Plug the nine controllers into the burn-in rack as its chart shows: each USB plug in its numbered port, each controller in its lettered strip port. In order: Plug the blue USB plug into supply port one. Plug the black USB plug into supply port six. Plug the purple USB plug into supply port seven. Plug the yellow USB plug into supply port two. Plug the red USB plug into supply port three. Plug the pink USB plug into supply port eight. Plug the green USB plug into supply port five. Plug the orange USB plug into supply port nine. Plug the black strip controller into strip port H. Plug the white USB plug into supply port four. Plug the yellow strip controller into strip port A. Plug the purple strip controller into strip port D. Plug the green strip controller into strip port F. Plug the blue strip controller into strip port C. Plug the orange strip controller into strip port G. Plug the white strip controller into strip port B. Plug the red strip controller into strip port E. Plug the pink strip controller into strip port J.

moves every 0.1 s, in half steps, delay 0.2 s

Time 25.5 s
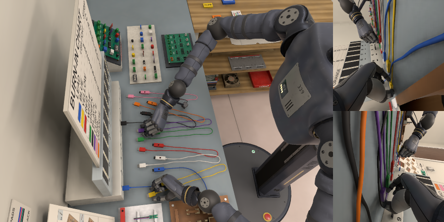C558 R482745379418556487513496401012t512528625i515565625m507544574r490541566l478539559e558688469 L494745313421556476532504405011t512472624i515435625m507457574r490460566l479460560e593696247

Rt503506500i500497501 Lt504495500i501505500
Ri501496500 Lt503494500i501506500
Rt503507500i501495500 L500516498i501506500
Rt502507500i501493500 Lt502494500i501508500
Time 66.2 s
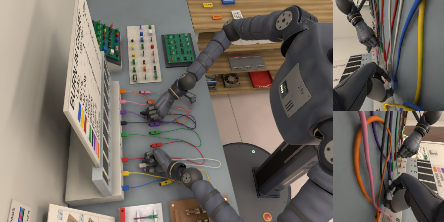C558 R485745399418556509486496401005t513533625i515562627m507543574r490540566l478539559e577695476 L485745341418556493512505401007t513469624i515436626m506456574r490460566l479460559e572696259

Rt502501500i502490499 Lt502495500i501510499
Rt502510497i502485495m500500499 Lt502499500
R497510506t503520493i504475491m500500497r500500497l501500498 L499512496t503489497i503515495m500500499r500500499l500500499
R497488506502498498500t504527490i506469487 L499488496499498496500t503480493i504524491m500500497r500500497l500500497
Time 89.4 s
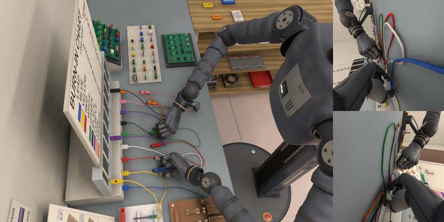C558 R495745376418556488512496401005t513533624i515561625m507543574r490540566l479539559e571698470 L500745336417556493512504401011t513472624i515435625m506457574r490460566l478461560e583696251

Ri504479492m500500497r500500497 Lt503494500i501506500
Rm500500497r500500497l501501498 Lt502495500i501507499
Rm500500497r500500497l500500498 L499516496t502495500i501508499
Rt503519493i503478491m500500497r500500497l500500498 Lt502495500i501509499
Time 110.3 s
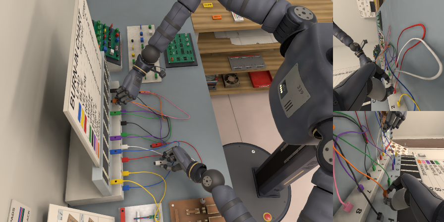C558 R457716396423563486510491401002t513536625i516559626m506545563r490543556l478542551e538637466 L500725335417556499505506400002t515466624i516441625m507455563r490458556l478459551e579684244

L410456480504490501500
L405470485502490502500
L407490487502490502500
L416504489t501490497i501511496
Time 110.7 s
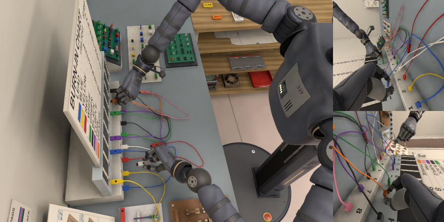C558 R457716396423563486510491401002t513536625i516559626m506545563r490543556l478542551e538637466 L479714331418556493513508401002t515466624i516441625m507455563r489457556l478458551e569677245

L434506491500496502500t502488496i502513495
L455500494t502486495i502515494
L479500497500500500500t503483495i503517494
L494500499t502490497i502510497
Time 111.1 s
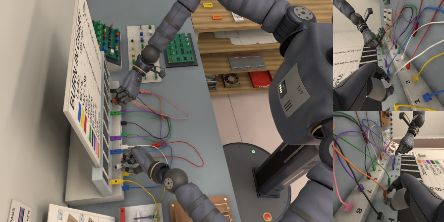C558 R457716396424563486510491401002t513536625i516559626m506545563r490543556l478542551e538637466 L466715329417556492516509402002t515466624i516442625m507455563r489457556l478458551e562676250

Lt501491498i501509498
L500500500i500509497
hold
Rt503512496 Lt502491497
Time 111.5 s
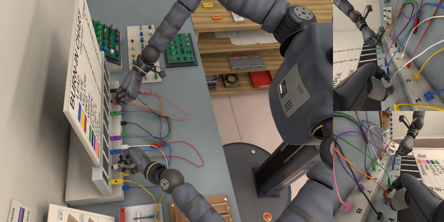C558 R457716396424563486510491401002t513536625i516559626m506545563r490543556l478542551e538637466 L466716329417556492516509402002t514466624i516441626m507455563r489457556l478458551e561676251

hold
hold
L500500500
hold
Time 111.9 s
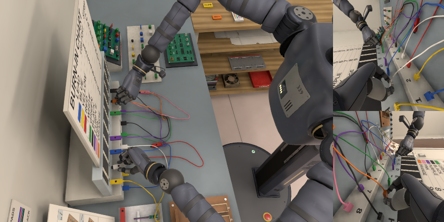C558 R457716396423563486510491401002t513536624i516559626m506545563r490543556l478542551e538637466 L466715329417556492516509402003t515466624i516442625m507455563r489457556l478458551e561676251

hold
hold
L500500500500506500500
L502500500500512500500
L502500498500514498500
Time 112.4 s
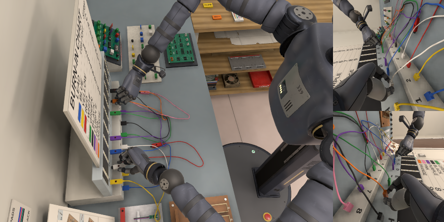C558 R457716396423563486510491401002t513536624i516559626m506545563r490543556l478542551e538637466 L466715329417556494513509401003t515466624i516442625m507455563r489457556l478458551e560675250

L500500500500512498500
L500500498t501490497i502510496
Lt501491497i502509497
L500500500
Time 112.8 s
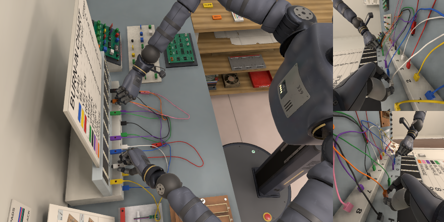C558 R457716396423563486510491401002t513536624i516559626m506545563r490543556l478542551e538637466 L466716329417556500506508401003t515466624i516442625m507455563r489457556l478458551e558668249

Li501509497
L500500500
hold
R500500500500498500500 L500500500500502500500t501491498
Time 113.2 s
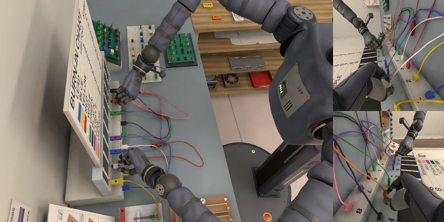C558 R457716396424563486510491401002t513536624i516559626m506545563r490543556l478542551e538637466 L466716329417556500506508401003t515466624i516442625m507455563r489457556l478458551e558668249

R498500498499494494500t502511497i502489496 L500500500500504500500t500492498i501508498
R496498501500492488500e483468466 L498498498502506500500i501507498
R494496499t502510497i502490497 L494498497t501493498
R494500499 L492500497
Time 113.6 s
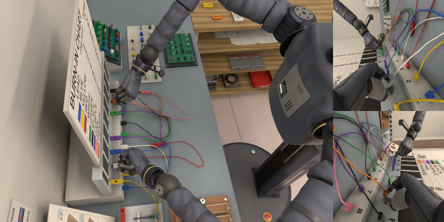C558 R456716396427567483514491401002t513535625i516559626m506545563r490543556l478542551e536633462 L465716329418556503503509400003t514466624i516441625m507455563r489457556l478458551e557666249

R494500499i501491497l500500501 L494500501
R494500501t501510497m500500501e498506498 L492498499m500500501
R494502499i501490497r500500501e500508502 Lt500491497i501509497
R494502499t501512496i501488496e500506502 Lt500490497i502510497
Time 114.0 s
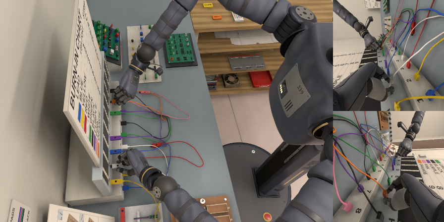C558 R456716396428567483514490401002t514536625i516560626m506545563r490543556l478542551e535633460 L465715329418557503503509400003t515466624i516442625m507455563r489457556l478458551e556664249

Rt501513496i502487496r499500500e500504502 L494502499t500488497i502512496
Rt502515495i503485495m500500499r500500499 Lt500487496i502513495m500500499
Rt502516494i503484494l500500499 Lt500486495i502515494
Rt502518494i503482493
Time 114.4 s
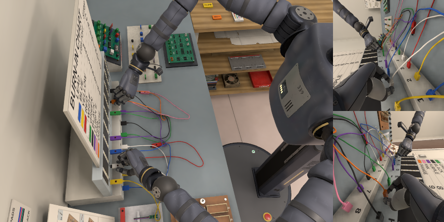C558 R456716396428567483514491401001t514536624i516559626m506545563r490543556l478542552e536634461 L465715329418557503503509400002t515465624i516442625m507455563r489457556l478458551e556664249

hold
Rt502517494i502483494 L498502498
Rl501500500 L504502499
L506502501
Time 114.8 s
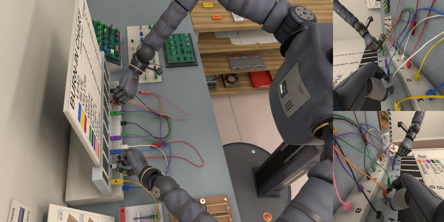C558 R455716396428567483514491401001t514536624i517559626m506545563r490543556l478542551e536634461 L465715329418557503503509400002t515466624i516442625m507455563r489457556l478458551e556664249

L506500501t501488497i502512496
L506500501t501493498i501507498
Lt502494498i501505498
Li501506498m500500501r500500501
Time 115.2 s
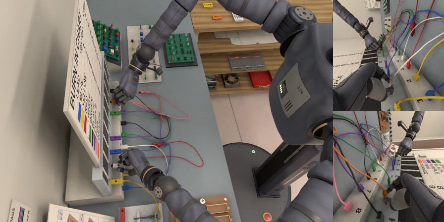C558 R455716396428567483514491401001t514536624i516559626m506545563r490543556l478542551e536634461 L466715329417556503503509400002t514466624i516442625m507455563r489457556l478458551e557665249

L500500500l501501501
hold
hold
hold
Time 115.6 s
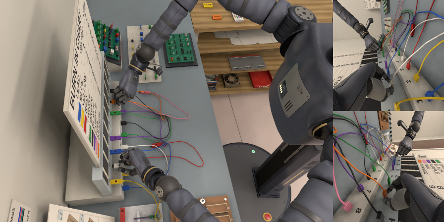C558 R455716396428567483514491401001t514536624i516559626m506545563r490543556l478542551e536634461 L467715329418556503503509400003t514466624i516441625m507455563r490458557l478459552e558666248

L494502499501498496500
L490502497505498493500
L490500497
L492500497
L492502497
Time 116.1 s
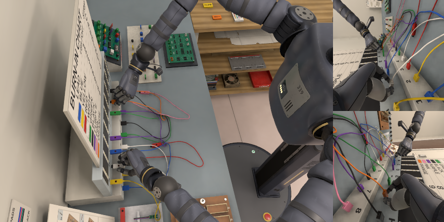C558 R455716396428567483514491401001t514536624i516559626m506545563r490543556l478542551e536634461 L465716329419559503504511401003t514466624i516441625m507455563r490458557l478459552e556663249

L492500497
L494500499t500493499i501507498m500500501
Lt500492498i501509497
Lt500490497i501510497m500500499
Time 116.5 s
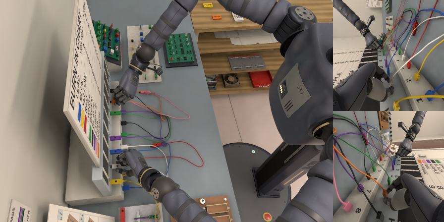C558 R455716396428567483514491401001t514536624i516559626m506545563r490543556l478542551e536634461 L464716329419559503504511401003t515466624i516441625m507455564r490458557l478459552e555663249

Lt500488496i502512496r500499499l500499499
Lt500487496i502513496
Lt501486495i503515494
Rt503520493i503480492 L494502499t501483494i503518493
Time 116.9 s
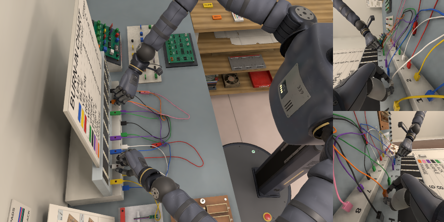C558 R455716396428567483514491401001t514536624i516559626m506545563r490543556l478542551e536634461 L464716329419559503504511401002t514465624i516442625m507455563r490457556l478458551e555663249

Rt504525490i504475489 L494502499496500499500t502478491i504522490
R494502499498500498500t503526489e500508502 L494502501494500499500t502477491i504522490
R492502499i504474488e501512504 L490500499
R488500500t504526489e500510502 L488502500
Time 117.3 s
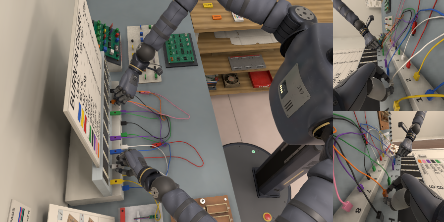C558 R456716396428567483514490401001t514536624i516559626m506545563r490543556l478542551e536634461 L464716329420559502504509400001t514465624i516442625m507455563r490457556l478458551e555662250

R486502498 L486502498
R484502498i505475489 L483504496
R480502499t503526489 L479504497
R478504499e497510496 L479504497
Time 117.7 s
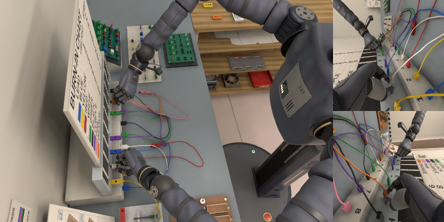C558 R455716396428567483514489402001t515536624i516559626m506545563r490543556l478542551e536635461 L464715329420559502504509400001t515465624i516442625m507455563r490457556l478458551e554661250

R477506497e497512496 L479504497
R478504499e498514498 L479504497
R480504499e497510496 L479504495
R478504499 L479504495
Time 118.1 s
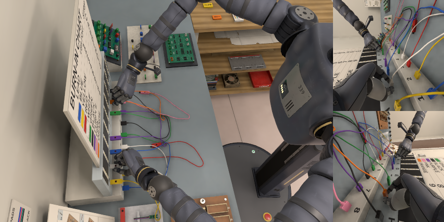C558 R454716396428567482514489402001t515536624i516559626m506545563r490543556l478542551e535637461 L462715329420560502504509400001t516465624i516442625m507455563r490457556l478458551e553659251

L477506495
R476504499 L475506495
hold
Rt500526489
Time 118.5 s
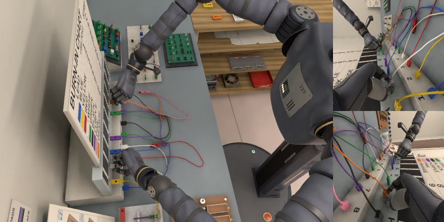C558 R453715396428568482514489402000t516536624i516559626m506545563r490543556l478542551e535637461 L462715329420560502504509400001t516465624i516442625m507455563r490457556l478458551e552659252

hold
hold
R490504499500500500500t499513496i502487496 L490504497t499488496i502512496
R498502500t501500500i500499500 L500500500t499500500i500501500
R500500500t501499500i500501500 L502500500t500502500i500499500
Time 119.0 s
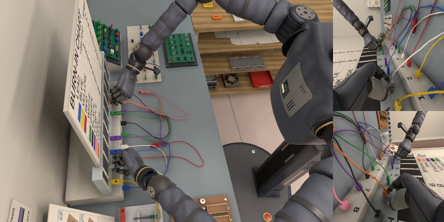C558 R454715396429568482515489402001t515536625i516559626m506545563r490543556l478542551e535637461 L462715329420559502504509400002t516465624i516442625m507455563r490457556l478458551e552659251

R504496501t501498500i500502500 L506496499t501502500i500498500
R512490502t500497499i500503499 L514490498t500503500i499497500
R523480507t499494499i499505499m500500502r500499502l500499501 L527482502
R538474515502502502500t499495500m500497504r500497503l501497503 L545474516498498500500
